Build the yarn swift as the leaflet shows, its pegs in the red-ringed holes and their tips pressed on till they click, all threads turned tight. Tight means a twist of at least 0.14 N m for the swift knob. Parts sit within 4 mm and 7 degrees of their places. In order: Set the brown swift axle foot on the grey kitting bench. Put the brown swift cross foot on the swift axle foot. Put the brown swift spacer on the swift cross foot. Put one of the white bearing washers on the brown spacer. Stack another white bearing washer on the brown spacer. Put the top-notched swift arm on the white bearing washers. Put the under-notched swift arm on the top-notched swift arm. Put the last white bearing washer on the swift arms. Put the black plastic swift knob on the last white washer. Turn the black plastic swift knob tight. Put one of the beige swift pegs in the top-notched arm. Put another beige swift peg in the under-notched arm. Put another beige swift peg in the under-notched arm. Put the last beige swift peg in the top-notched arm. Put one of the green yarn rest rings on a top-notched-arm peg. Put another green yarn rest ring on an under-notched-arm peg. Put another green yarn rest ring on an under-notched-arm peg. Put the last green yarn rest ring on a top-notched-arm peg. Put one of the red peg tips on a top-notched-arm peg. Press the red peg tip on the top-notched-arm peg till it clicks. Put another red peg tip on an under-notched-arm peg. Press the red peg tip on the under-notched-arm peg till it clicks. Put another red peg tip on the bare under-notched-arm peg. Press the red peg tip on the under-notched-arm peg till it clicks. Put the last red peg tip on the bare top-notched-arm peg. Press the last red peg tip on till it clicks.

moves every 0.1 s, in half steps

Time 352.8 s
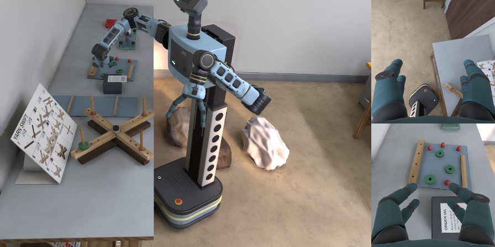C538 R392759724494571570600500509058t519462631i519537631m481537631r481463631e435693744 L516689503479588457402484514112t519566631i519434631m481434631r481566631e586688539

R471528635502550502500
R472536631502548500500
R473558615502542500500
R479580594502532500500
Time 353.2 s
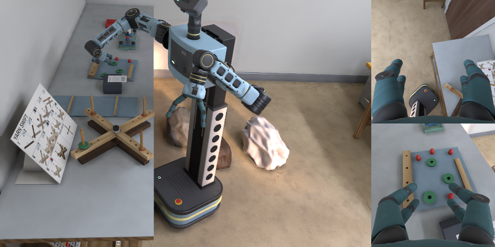C538 R388767744513571569598499483058t519462631i519537631m481537631r481463631e438694746 L516689503479588457402484514112t519566631i519434631m481434631r481566631e586688539

R488586563502520502500
R495576536
R498550518
R501524506500502502500
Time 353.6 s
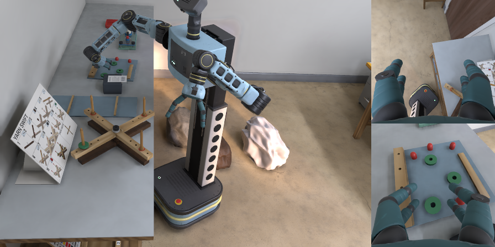C538 R387778750517571569597499476058t519462631i519537631m481537631r481463631e433696741 L515689503479588457402484514112t519566631i519434631m481434631r481566631e586688539

R502508502
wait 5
R502500500
R502500498
hold
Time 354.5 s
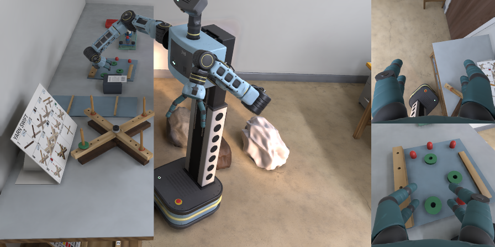C538 R387779750517571569597500476058t519462631i519537631m481537631r481463631e433696741 L516689503479588457402484514112t519566631i519434631m481434631r481566631e586688539

hold
hold
R502518500
R500534500
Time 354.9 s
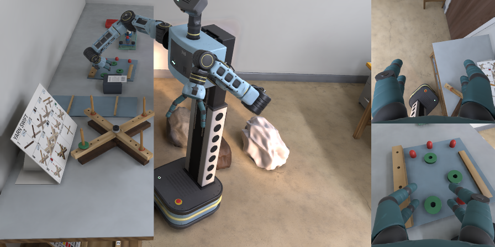C538 R387780749517571569597500476058t519462631i519537631m481537631r481463631e433696741 L516689503479588457402484514112t519566631i519434631m481434631r481566631e586688539

R500546500e486520479
R500544500e491526484
R502536500e496518489
R502526500500498502500t500505500i500495500m500495500r500505500
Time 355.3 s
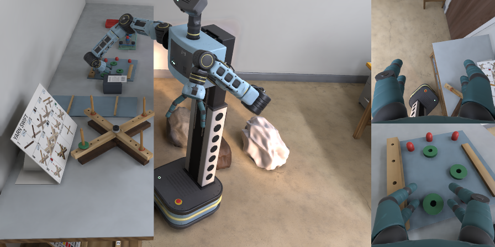C538 R387787749518571569597500476058t519463631i519537631m481537631r481463631e430699737 L515689503479588457402484514112t519566631i519434631m481434631r481566631e586688539

R502516500
R502510500t500505500i500495500r500505500
Rt500505500i500495500m500495500r500505500
R502502500t500505500i500495500m500495500r500505500
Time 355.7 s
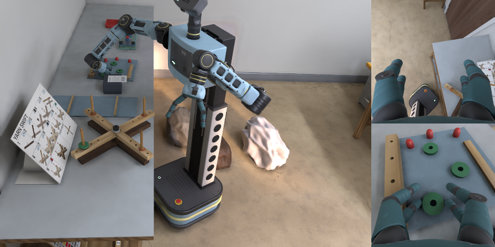C538 R387789749517571569597500476046t519469631i519532631m481532631r481468631e430700737 L516689503479588457402484514112t519566631i519434631m481434631r481566631e586688539

Rt500505500i500495500r500505500
Rt500505500i500495500m500496500r500505500
Rt500505500i500495500m500501500r500499500
Rt500505500i500495500r500499500
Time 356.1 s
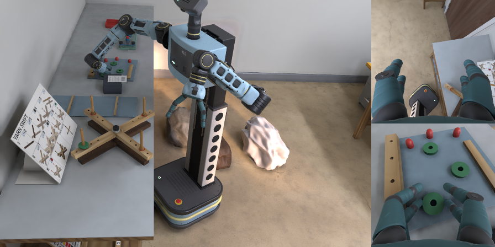C538 R387789749516571569597500476035t519475631i519526631m481531631r481470631e430700737 L516689503479588457402484514112t519566631i519434631m481434631r481566631e586688539

Rt500505500i500495500
Rt500505500i500495500
Rt500505500i500495500
Rt500505500i500495500
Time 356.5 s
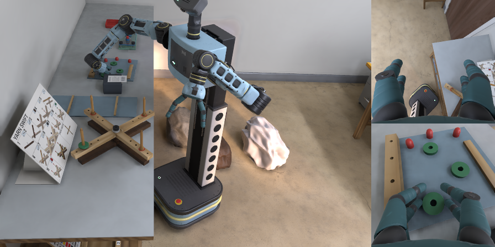C538 R387789749516571569597500476023t519481631i519521631m481531631r481469631e430700737 L516689503479588457402484514112t519566631i519434631m481434631r481566631e586688539

Rt500505500i500495500
Rt500505500i500495500
Rt500505500i500495500
Rt500505500i500495500
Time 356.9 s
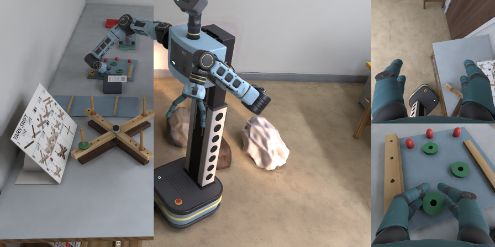C538 R387789749516571569597500476012t519487631i519515631m481531631r481469631e430700737 L516689503479588457402484514112t519566631i519434631m481434631r481566631e586688539

Rt500505500i500495500
Rt500505500i500495500
Rt500505500i500495500
Rt500505500i500495500
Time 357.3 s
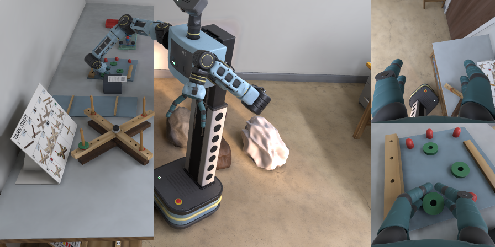C538 R387789749516571569597500476001t519493631i519510631m481531631r481469631e430700737 L516689503479588457402484514112t519566631i519434631m481434631r481566631e586688539

Rt500504500i500495500
Ri500495500
Rt500503498i500496498m500495499r500505499
Rt500505498i500495498m500494500r500507499
Ri500495497
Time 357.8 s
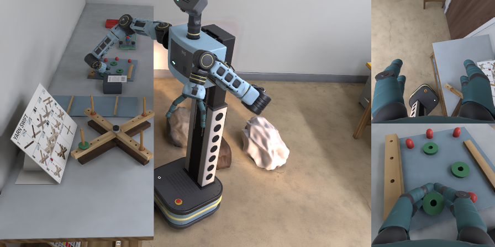C538 R387789749517571569597500476000t519495631i519508631m481530631r481471631e430700737 L516689503479588457402484514112t519566631i519434631m481434631r481566631e586688539

hold
Rm500495499
R502498502
R502492502
R502484500
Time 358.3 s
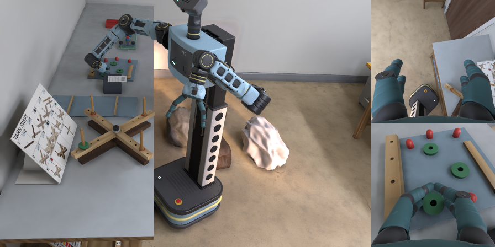C538 R387789750517571569597500476000t519496631i519508631m481530631r481471631e430700737 L516689503479588457402484514112t519566631i519434631m481434631r481566631e586688539

R502476500t500503498i500495498
R502472500
R502478500
Rt500502499
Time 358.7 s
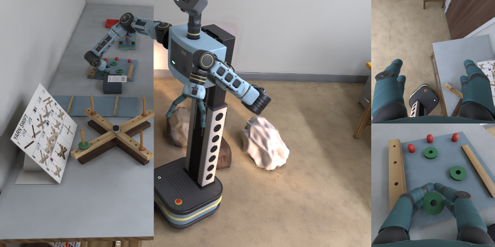C538 R387785749516571569597500476000t519495631i519508631m481530631r481471631e431699739 L516689503479588457402484514112t519566631i519434631m481434631r481566631e586688539

Ri500496498
hold
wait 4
R502488500
R502474500
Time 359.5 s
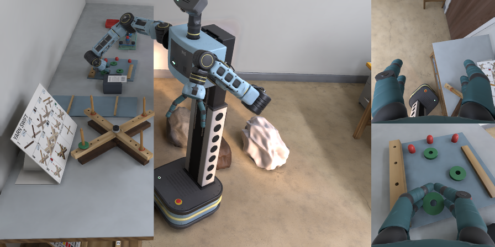C538 R387784749517571569597500476000t519495631i519508631m481530631r481471631e432699739 L516689503479588457402484514112t519566631i519434631m481434631r481566631e586688539

R503454495500498500500
R503438486500494500500
R505422464500486500500
R508416438500478500500
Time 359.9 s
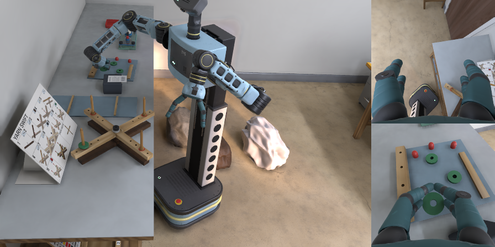C538 R387775747514571569598500480000t519495631i519508631m481530631r481471631e435696743 L516689503479588457402484514112t519566631i519434631m481434631r481566631e586688539

R510424410500468500500
R512436388500460498500i500497498
R513448374502454498500
R514454368502452498500
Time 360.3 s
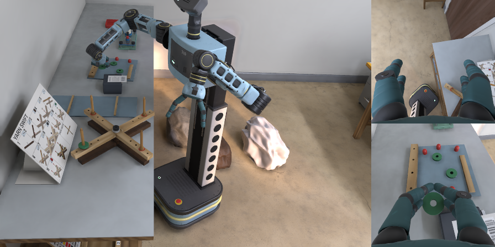C538 R388764730499571571600500501000t519495631i519508630m481530631r481471631e435695744 L516689503479588457402484514112t519566631i519434631m481434631r481566631e586688539

R516458367500450500500
R516458367500450500500t500502499e462490456
R516460367500450500500e459488449
R514460366500450500500e457486440
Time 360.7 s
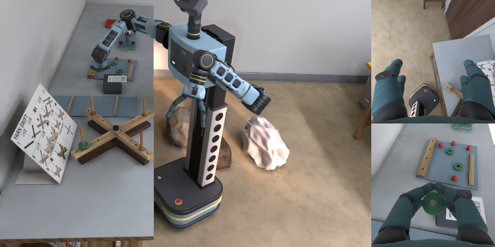C538 R389757708479570568596500529000t519495631i519508630m481530631r481471631e430694737 L516689503479588457402484514112t519566631i519434631m481434631r481566631e586688539

R514460366500450498500e456486434
R514460368500450498500e459482427
R514460368500450498500
R514458368498450500500e465472418
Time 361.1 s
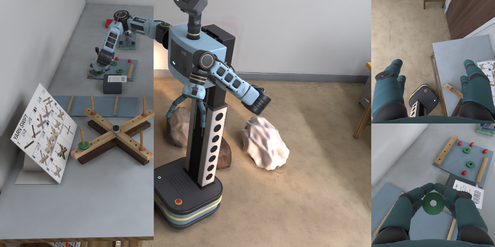C538 R391750686461570560584500555000t519495631i519508630m481530631r481471631e423691726 L516689503479588457402484514112t519566631i519434631m481434631r481566631e586688539

R514458370498450500500e470464415
R514458370498450500500e476454416
R515460372498452500500e483448413
R514460370498452500500
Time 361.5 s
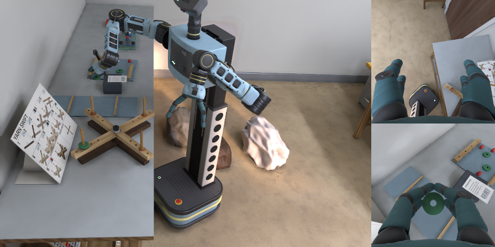C538 R392744663446571546565500576000t519495631i519508630m481530631r481471631e418684712 L516689503479588457402484514112t519566631i519434631m481434631r481566631e586688539

R513458372500450500500t500501499
R511458372500450500500
R511458372498450500500
R511460372498450500500t500502499
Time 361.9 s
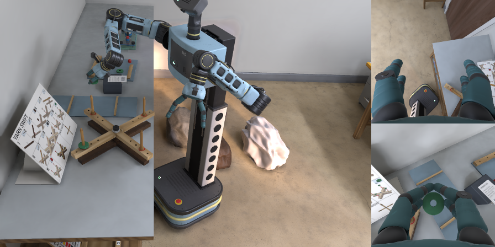C538 R394737641436571530541499591000t519495630i519508630m481530631r481471631e417679698 L516689503479588457402484514112t519566631i519434631m481434631r481566631e586688539

R513464374498450500500
R511472382498454500500
R507498412498464500500
R505522444498476502500
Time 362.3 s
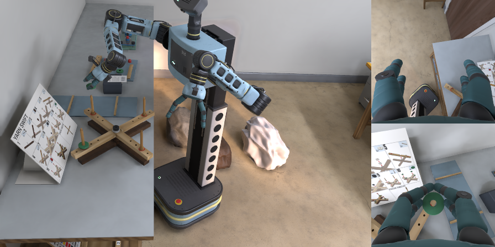C538 R396732621431571512517499599000t519495630i519508630m481530631r481471631e418677687 L516689503479588457402484514112t519566631i519434631m481434631r481566631e586688539

R501528474
R500518492498494500500
hold
hold
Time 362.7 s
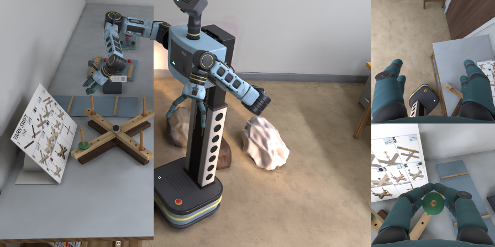C538 R396736617430571508511500599000t519495630i519508630m481530631r481471631e418678685 L516689503479588457402484514112t519566631i519434631m481434631r481566631e586688539

hold
hold
hold
R499500506
hold
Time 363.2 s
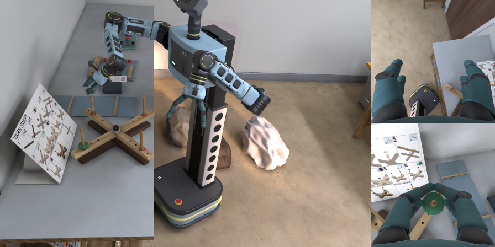C538 R395736617430571508511500599000t519495630i519508630m481530631r481471631e418678685 L516689503479588457402484514112t519566631i519434631m481434631r481566631e586688539

Ri500496499
hold
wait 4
R501510504
R501520506
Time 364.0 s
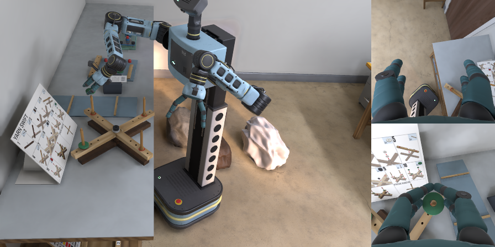C538 R395737617430571508511500599000t519495630i519508630m481530631r481471631e418678686 L516689503479588457402484514112t519566631i519434631m481434631r481566631e586688539

R501526506
R501526504
R501524504
R502524502
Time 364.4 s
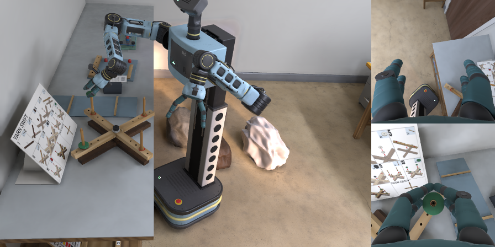C538 R395741618430571508511500599000t519495630i519508630m481530631r481471631e418680685 L516689503479588457402484514112t519566631i519434631m481434631r481566631e586688539

R500524502
R500524502
R499522504
R501524504
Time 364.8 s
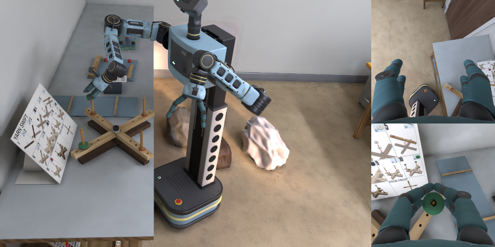C538 R395745617430571508511500599000t519495630i519508630m481530631r481471631e418682684 L516689503479588457402484514112t519566631i519434631m481434631r481566631e586688539

R501534504e500512492
R501544504e500514488
R502554502
R502562502
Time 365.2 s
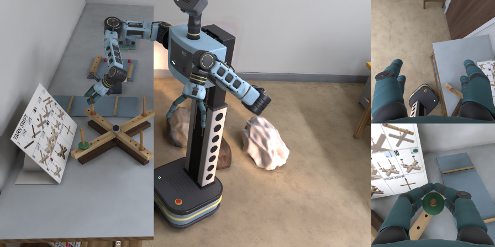C538 R395753618430571508511500599000t519495630i519508630m481530631r481471631e418685683 L516689503479588457402484514112t519566631i519434631m481434631r481566631e586688539

R502566502
R499566504
R501562504
R501556504
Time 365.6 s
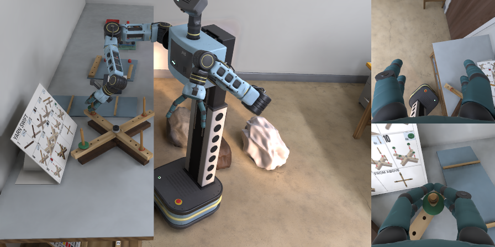C538 R395764618430571508511500599000t519495630i519508630m481530631r481471631e418690680 L516689503479588457402484514112t519566631i519434631m481434631r481566631e586688539

R502538502
hold
Ri500497498
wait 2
Ri500497499
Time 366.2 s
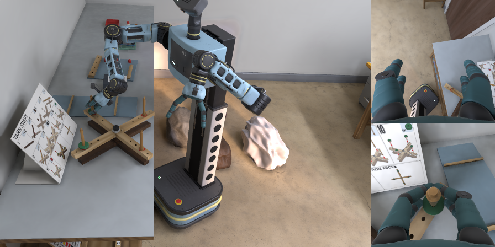C538 R395767618430571508511500599000t519495630i519508630m481530631r481471631e418693679 L516689503479588457402484514112t519566631i519434631m481434631r481566631e586688539

Rt500499500i500500499m500496499r500504499
Rt500486502i500512502m500501500r500499500
Rt500472501i500526501m500505500r500494500
Rt500470500i500529501m500506500r500493500
Ri500521500m500506500r500493500
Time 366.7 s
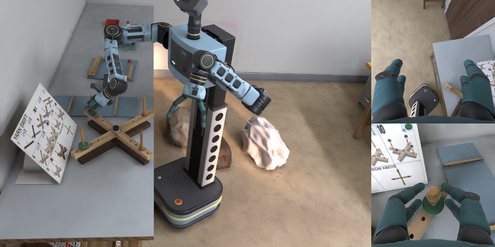C538 R395767618430571508511500599039t519472632i519527632m481533631r481467631e418693679 L516689503479588457402484514112t519566631i519434631m481434631r481566631e586688539

Rr500496500
Rt500497500m500502500
Ri500501500
hold
Rt500501500
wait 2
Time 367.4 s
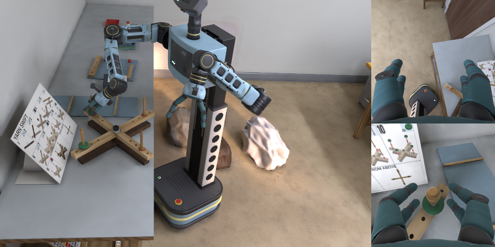C538 R395767618430571508511500599058t519463631i519537631m481537631r481463631e418693679 L516689503479588457402484514112t519566631i519434631m481434631r481566631e586688539

R502470502
R502438502
R500400502
R499376504
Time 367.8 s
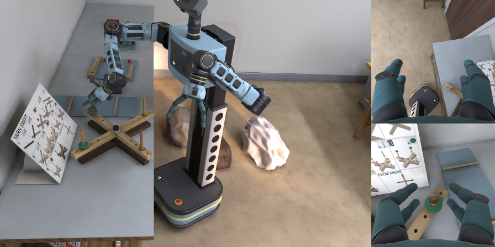C538 R395757617430571508511500599058t519463631i519537631m481537631r481463631e418689681 L516689503479588457402484514112t519566631i519434631m481434631r481566631e586688539

R499362506
R502364513500504502500t500499500m500501500r500499500
R504394542500514502500
R508432575502528500500e502466543
